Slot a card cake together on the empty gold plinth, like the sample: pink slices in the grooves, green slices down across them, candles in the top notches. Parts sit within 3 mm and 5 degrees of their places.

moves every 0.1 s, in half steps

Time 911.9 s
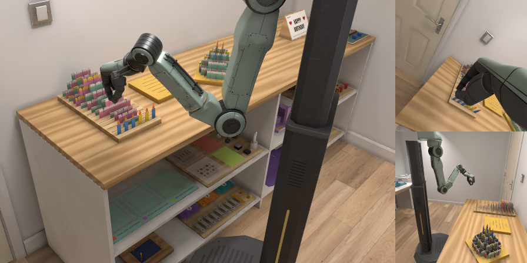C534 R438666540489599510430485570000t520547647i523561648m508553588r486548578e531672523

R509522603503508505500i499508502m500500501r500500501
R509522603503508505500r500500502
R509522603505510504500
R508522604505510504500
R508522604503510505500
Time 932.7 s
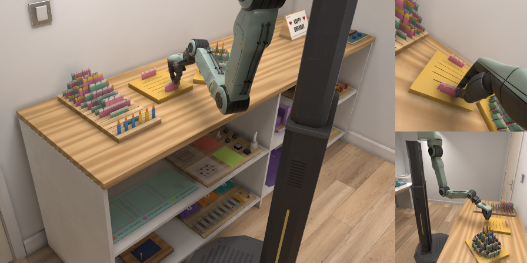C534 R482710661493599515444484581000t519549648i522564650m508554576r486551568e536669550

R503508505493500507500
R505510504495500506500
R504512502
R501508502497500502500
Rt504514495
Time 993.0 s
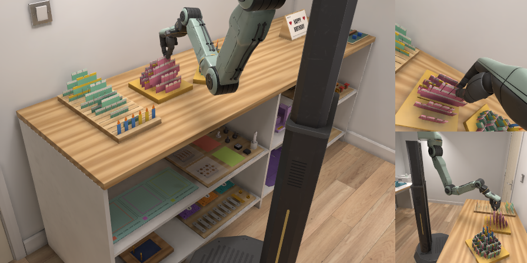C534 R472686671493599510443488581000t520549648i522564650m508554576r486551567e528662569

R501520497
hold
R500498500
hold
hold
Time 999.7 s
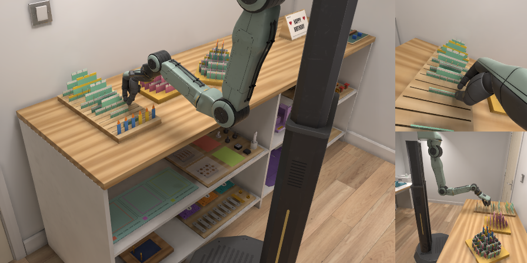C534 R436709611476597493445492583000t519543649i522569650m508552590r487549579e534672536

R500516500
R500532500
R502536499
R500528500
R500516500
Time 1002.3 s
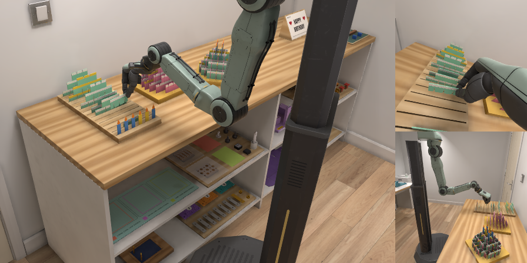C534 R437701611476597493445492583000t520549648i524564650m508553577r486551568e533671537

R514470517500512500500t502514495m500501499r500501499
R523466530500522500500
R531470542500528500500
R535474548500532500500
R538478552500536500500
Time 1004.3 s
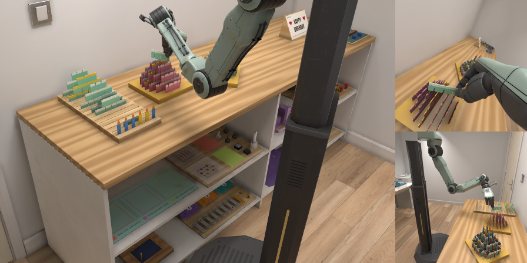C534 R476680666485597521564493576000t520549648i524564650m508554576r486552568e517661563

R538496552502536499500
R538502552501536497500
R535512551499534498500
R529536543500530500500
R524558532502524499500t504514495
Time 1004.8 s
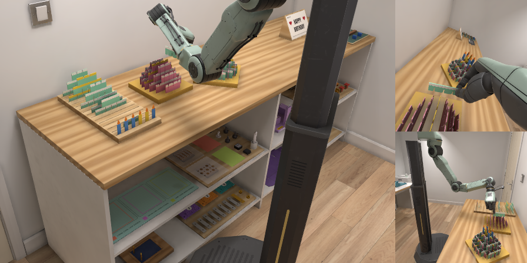C534 R486686680493597524585493552000t520549648i524564650m508554576r486552568e512653575

R514572517502512499500
R503574505
R499558498
R499538498
R500520500
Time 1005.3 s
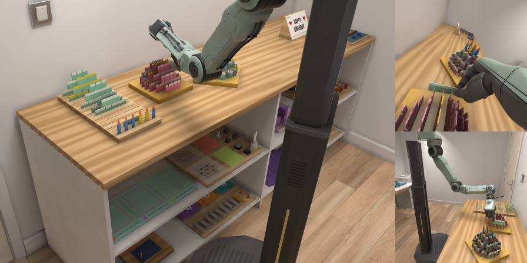C534 R487701682494597525586492550000t521549648i524564650m508554576r486552568e512653576

hold
hold
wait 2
R499500498500498500500
R501502497499496498500
R502504499
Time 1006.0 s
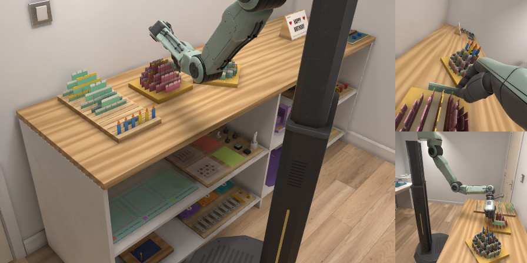C534 R487702681494597525586492551000t521549648i524564650m508554576r486552568e513654575

R500504500
R500514500
R500524500
R500534500
R500536500
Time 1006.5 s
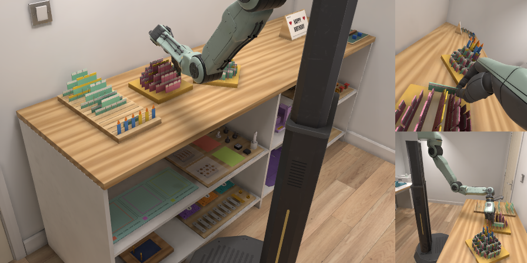C534 R487707681494597525585492551000t521549648i524564650m508554576r486552568e513654575

R500532500
R500524500
R500514500
hold
hold
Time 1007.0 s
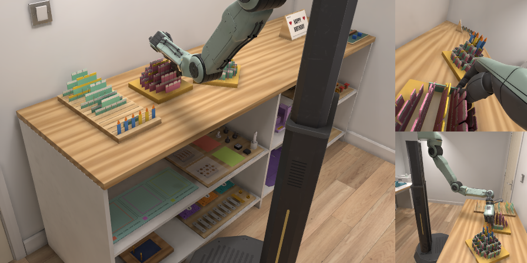C534 R487713681494597525585492551000t521549648i524564650m508554576r486552568e513653576

hold
Rt503511497i501489496
Rt501504499i500496499
Rt500499500i500501500
hold
Rt500499500i500501500
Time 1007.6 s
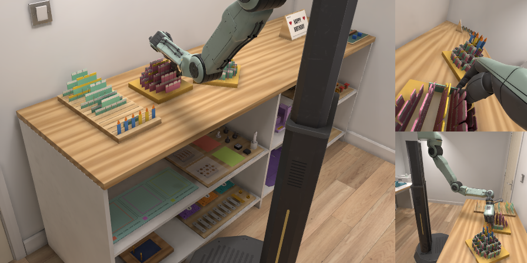C534 R487712681494597525585492551000t520547649i523566651m508554576r486552568e513653576

hold
Rt501497500i500503500
Rt501496499i500503499
hold
Rt499499500i499502500m500499506r500498505
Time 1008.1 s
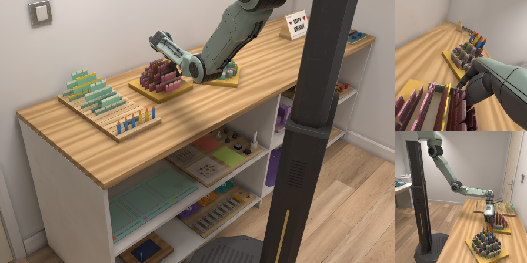C534 R487712681494597525585492551000t521543648i523569650m508554576r486552568e513653576

Rm500498509r500497507
Rt499500501m500498509r500497508
Ri499500500m500501505r500499507
Rm500501505r500500505
hold
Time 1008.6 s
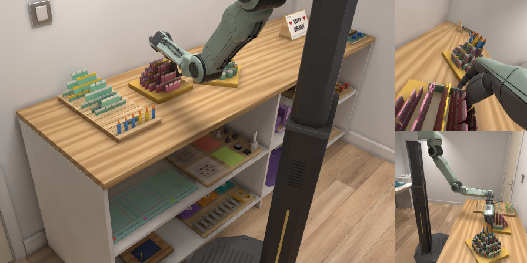C534 R487712681494597525585492551000t520543649i522569650m508553587r487548578e513653576

R500496500m500500503
R500476500r500500501
R500454500m500500501
R501430497
R498414494498498501500
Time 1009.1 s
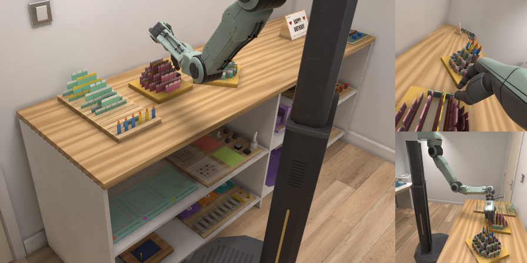C534 R487700681494597525585492552000t520543649i522569650m508553589r487549580e513654575

R489426476496486501500
R481448455492474498500
R475472442491468497500
R472490437489464498500
R471500435489464498500
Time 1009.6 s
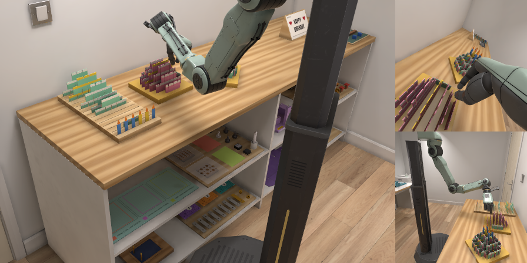C534 R481690667490598515568496573000t520543649i522569650m508553590r487549580e516659567

R472502437489464498500
R473502439489464498500
R472502437489464498500
R472502437487464499500
R472502437487464499500
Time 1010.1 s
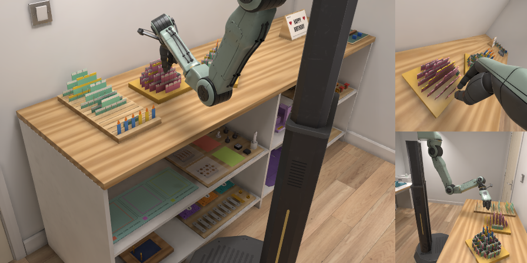C534 R473691649489599501539503592000t520543649i522569650m508553590r487549580e520665557

R472502437490466500500
R473502439490466500500
R470502438487464499500
R470502438487464499500
R471502440489464498500
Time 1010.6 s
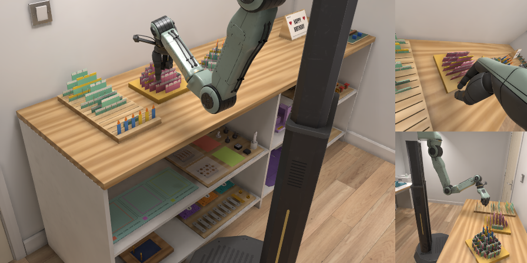C534 R466691631493599488507512599000t520543649i522569650m508553590r487549580e524668550

R470502438489464498500
R472502437487466499500
R472502437487466499500
R470502438489464498500
R470502438489464498500
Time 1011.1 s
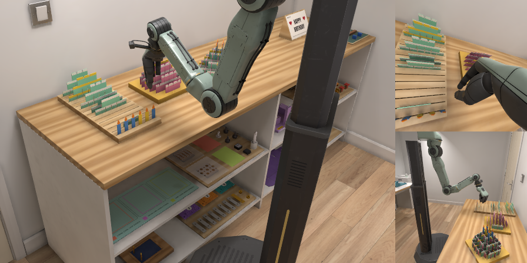C534 R458692613502597477473522594000t520543649i522569650m508553590r487549580e524669546

R470506438487466499500
R470510438487466499500
R473518443490468500500
R477526452490474500500
R485532471493484500500
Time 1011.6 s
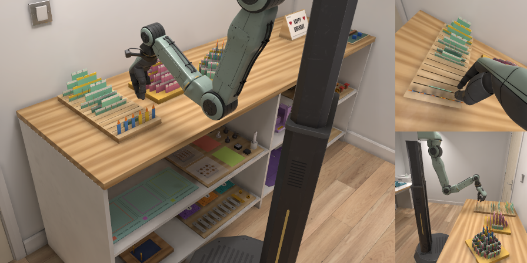C534 R451696597511595470449531580000t520543649i522569650m508553590r487549580e524669543

R495532489
R499520498
hold
hold
hold
R502520499
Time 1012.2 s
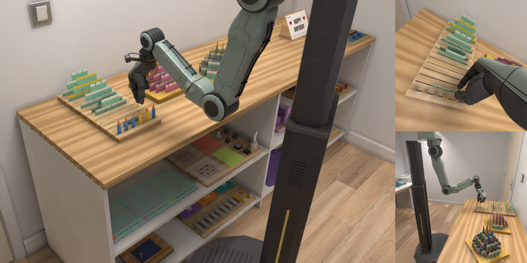C534 R451700597511595469448531579000t520543649i522569650m508553590r487549580e525670542

R500542500
R500558500
R500562500500500500500
R500554500
R500538500
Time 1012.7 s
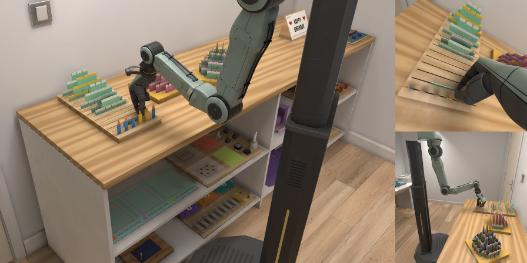C534 R451714597511594469448532579000t520543649i522569650m508553590r487549580e528670539

R500518500
hold
hold
Rt500502500i500498500
Rt499506500i500495500
hold
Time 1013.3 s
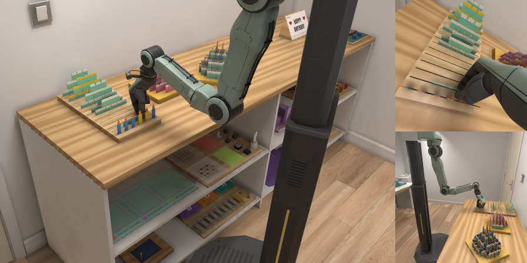C534 R451717597511595469448532579000t520545649i522568650m508553590r487549580e529671539

Rt500506500i501494500
Rt501503498i501496498
Rt502509496i502490496m500500497r500500497
Rt502514494i503486494m500499496r500500496
Ri502486494
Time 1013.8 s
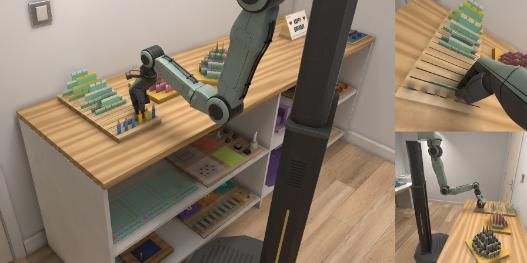C534 R451717597511595469448532579000t520548648i523565650m508553587r487549577e529671539

R500498500t501514495m500500496r500500497
R500492500m500500496r500500497
R502484499504500502500t502514495m500500496r500500497
R502482499507500507500m500500496r500501497
R503482498511500512500m500500496r500501497
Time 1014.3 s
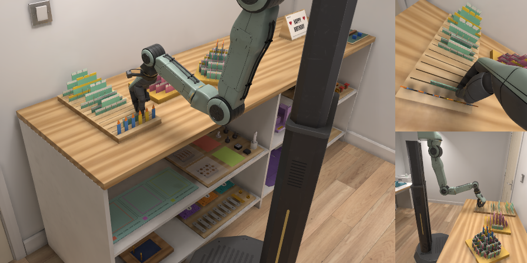C534 R451714597508596472447528580000t519549648i522565650m508552581r487549573e530671538

R507480496517500518500
R505478494522500521500m500500497r500501497
R507478493524500525500
R505474494524500525500t502512496m500501498r500501497
R504458495519500521500
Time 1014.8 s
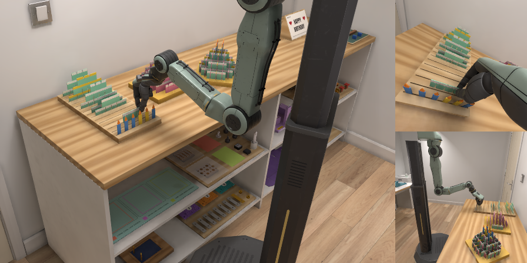C534 R451708596488599492444501583000t520549648i522565650m508553577r486551569e544673526

R503442498513500515500
R502442499507500507500
R500452500
R498472501
hold
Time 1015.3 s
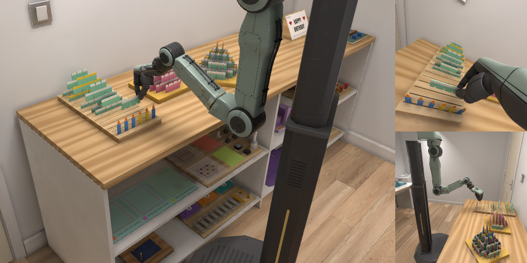C534 R451695596481598498444491582000t520549648i522565650m508553577r486551567e546673525

hold
hold
R502488506500506500500
R503476515498514501500
R504478527498522501500
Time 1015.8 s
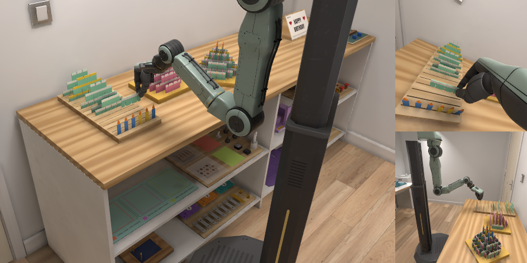C534 R452692598481598498448492585000t520549648i522565650m508553577r486551567e544673526

R503484537499528498500
R503488539499532498500
R504492541497534499500
R505494543497534499500
R505496543500534500500
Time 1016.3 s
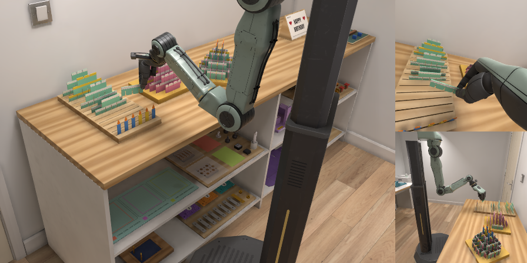C534 R453689609481598502476494597000t520549648i522565650m508553577r486551567e537672532

R505498540500536500500
R505498540499536498500
R505498543499534498500
R505500543499534498500
R505500543497534499500
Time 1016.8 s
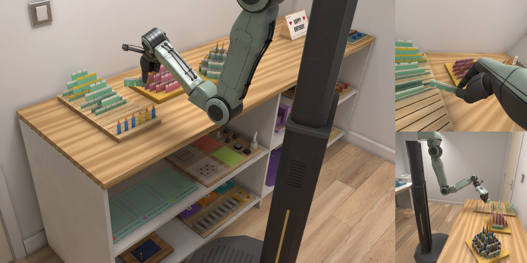C534 R454689621483598506510495599000t520549648i522565650m508553577r486551567e528670539

R505498543497534499500
R505498543500536500500
R504498541500536500500
R504498541499534498500
R505498543497534499500
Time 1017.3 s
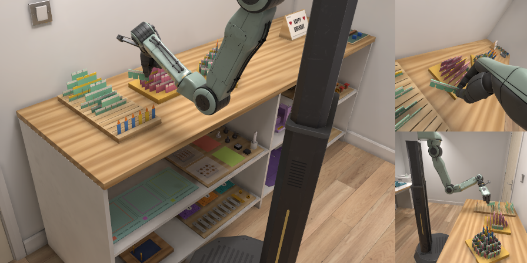C534 R456688633486598510542497591000t520549648i522565650m508553577r486551567e517666548

R505500543497534499500
R505502543499534498500
R504502541499536498500
R502504542497534499500
R503510544498534501500
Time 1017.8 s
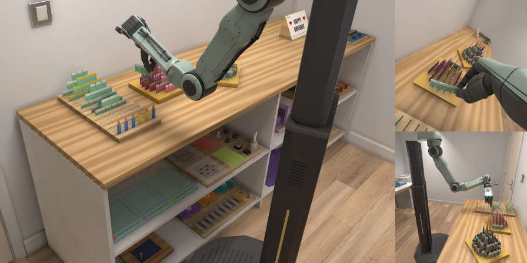C534 R457689645490599512570499572000t520549648i522565650m508553577r486551567e506659559

R504518541498532501500
R503536529499524498500
R501552516500514500500
R502550506
R501534502
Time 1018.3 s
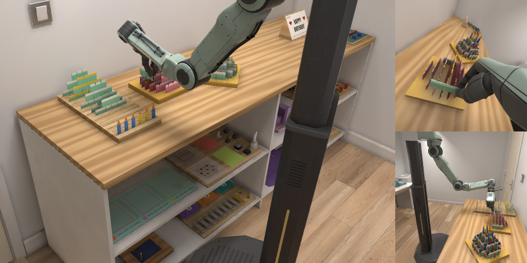C534 R457700652492599513582500557000t520549648i522565650m508553577r486551567e502654565

R502516499500500500500
hold
R499500498
hold
hold
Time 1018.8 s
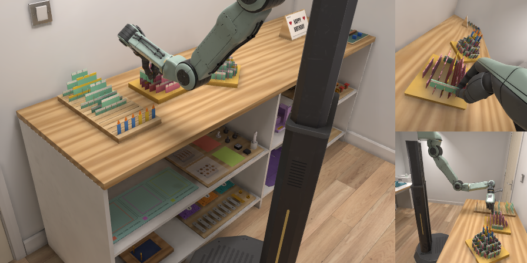C534 R457702651492599512582500557000t520549648i522565650m508553577r486551567e502654565

hold
R500502500
R500508500502500499500
R500516500
R500524500
R500534500
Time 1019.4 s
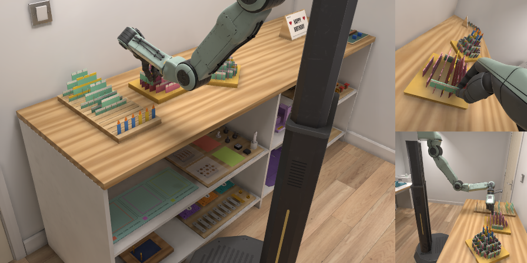C534 R457705652492599513582499557000t520549648i522565650m508553577r486551567e502655565

R500538500
R500532500
R500524500
R500514500
hold
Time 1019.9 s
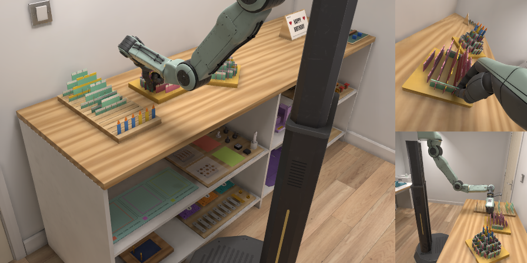C534 R457713652492599513582499557000t520549648i522565650m508553577r486551567e502655565

hold
Rt502509497i502489496m500501499r500501500
Rt501503499i501496499m500500499
Rt500499500i500501500m500499500r500499500
Rm500499501r500499500
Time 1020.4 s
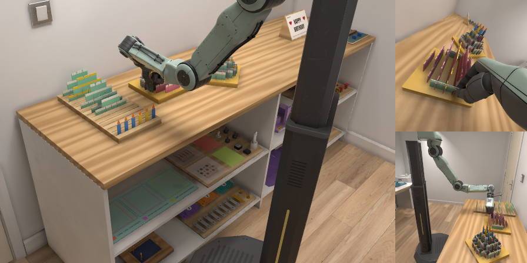C534 R457713652492599513582499557000t520548648i522566650m508553576r486551567e502655565

Rt500499500i500501500
Rt500499500
Rt500498500i499501500
hold
Rt500499500
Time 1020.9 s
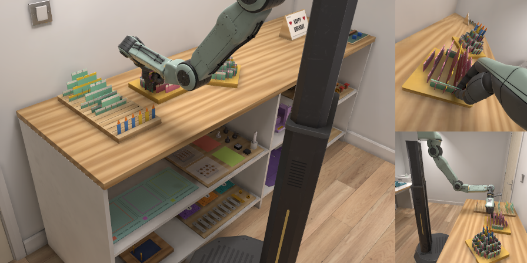C534 R457713652492599513582499557000t519546648i522567650m508553577r486550567e502655565

Rt500499500i500501500m500500502r500499504
Rt500498500i500502500m500500505r500499506
Rr500498509
Rm500500509r500499507
Rt500499500r500499506
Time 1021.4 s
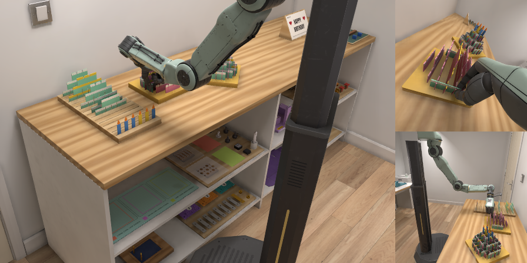C534 R457713652492599513582499557000t519544648i522569650m508553583r487548576e502655565

Rt500499501m500500506
R500496500m500500503r500500502
R500476500i500501500
R502454499
R499430498500498500500
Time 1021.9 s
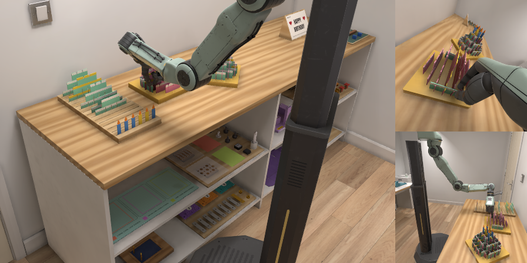C534 R457708652492599513582499557000t519543649i522570650m508553589r487548579e502655565

R497416495500494500500
R488436486503482501500
R481466479504470502500
R476484475505464504500
R474490472507462503500
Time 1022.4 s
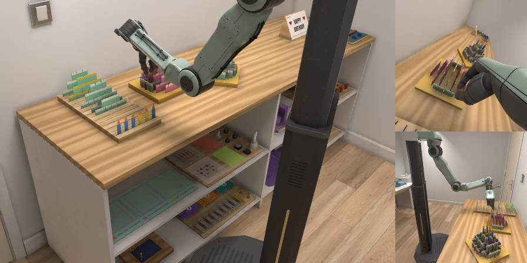C534 R454693648487598514569499572000t519543649i522570650m508553589r487548579e506659560

R475496474507464503500
R476498475505464504500
R476498475505462504500
R476498475507464503500
R475500474507464503500
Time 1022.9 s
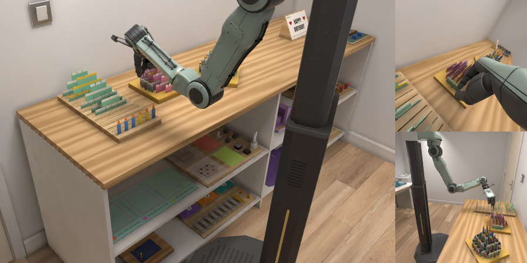C534 R446692640480597514540495592000t519543649i522570650m508553589r487548579e513664551

R475502474505464504500
R476502475505464504500
R479500476505464504500
R479500476505462504500
R476500475506462505500
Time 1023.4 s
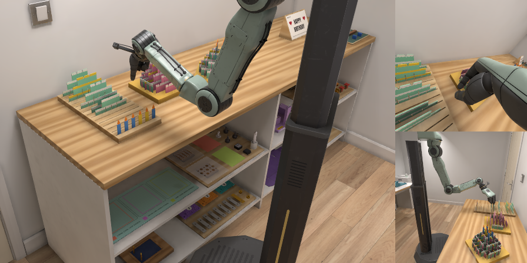C534 R439692633474596511505491599000t519543649i522570650m508553589r487548579e521668545

R476500475506464505500
R476502475505464504500
R476504475507464503500
R474504476505464504500
R474506476505464504500
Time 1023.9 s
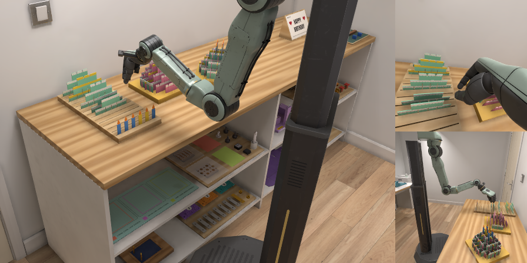C534 R432693626468595506471485595000t519543649i522570650m508553589r487548579e526670542

R477510477505464504500
R478516479505466504500
R480520482505472504500
R489528488501482502500
R497530495
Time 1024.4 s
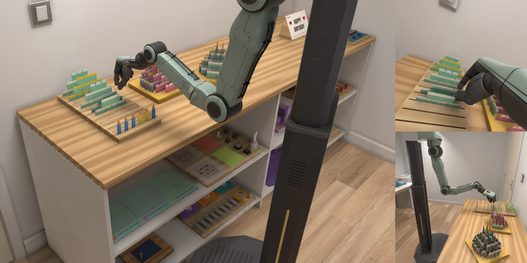C534 R427698620465594500447480582000t519543649i522570650m508553589r487548579e528670541

R499520498
R500506500501500502500
hold
hold
R500518500
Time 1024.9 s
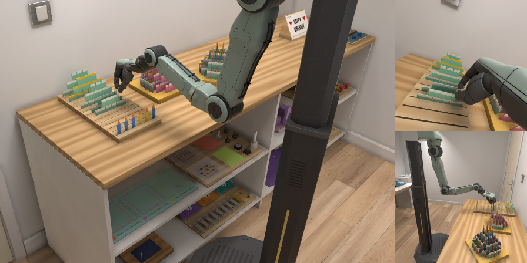C534 R427700620464593500446479582000t519543649i522570650m508553589r487548579e529670541

R500534500
R500536500
R500528500
R500514500
hold
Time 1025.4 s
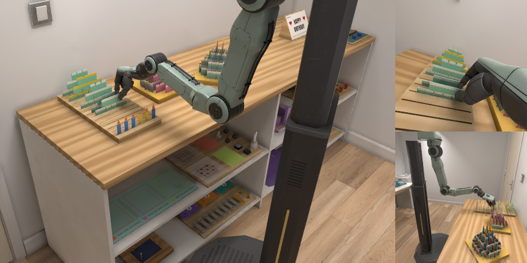C534 R427708620465593500446479582000t519543649i522570650m508553589r487548579e530671540

hold
Rt501503500i500499500
Rt500506500i500496500
hold
Rt500505499i500496500
Rt500502499i500495500
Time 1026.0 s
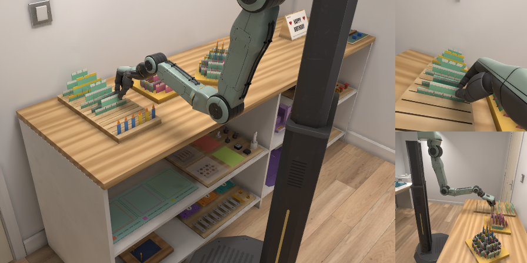C534 R427708620464593500446479582000t519548649i522567650m508553589r487548579e529671540

R500490500499500498500t501505498i501495498
R500480500t501511497i502490496m500500496r500500497
R498472501494500495500t502516494i503487494r500500496
R497464502488500489500i502487495
R497444502487500487500t502514495i502486495m500500496r500500497
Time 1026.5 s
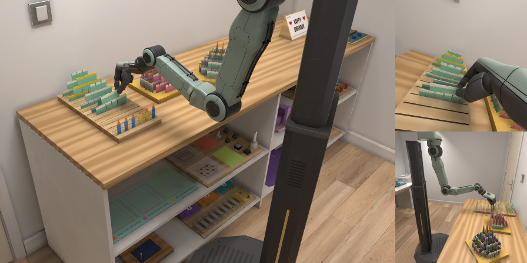C534 R427702620469595496446486583000t519550648i523565650m508553586r487548576e526670543

R497430502489500488500m500500496r500500497
R498432501494498492500r500500497
R500446500m500500496r500501497
R502472499r500501497
hold
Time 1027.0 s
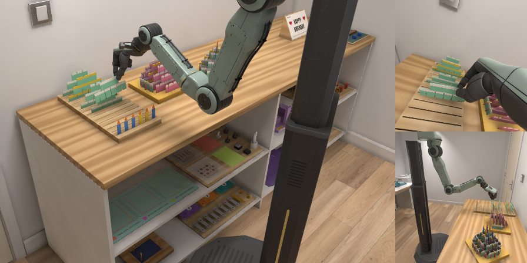C534 R427687620474596491445493583000t519550648i522565650m508553580r487549571e520667548

Rm500500497r500501497
hold
R501498502498502501500
R507484507498506501500m500501498r500502498
R516472516500512500500
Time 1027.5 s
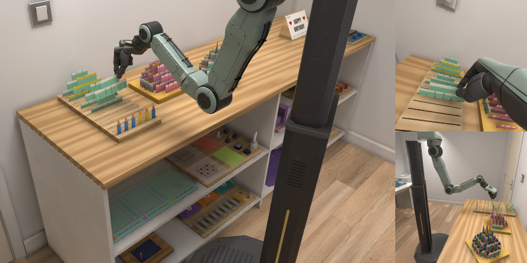C534 R428685622474596491447493585000t519550648i522565650m508553576r487551568e520667549

R527470525503522501500
R537476533501530502500
R542480537501534502500
R544484540501534502500
R544488543501536502500
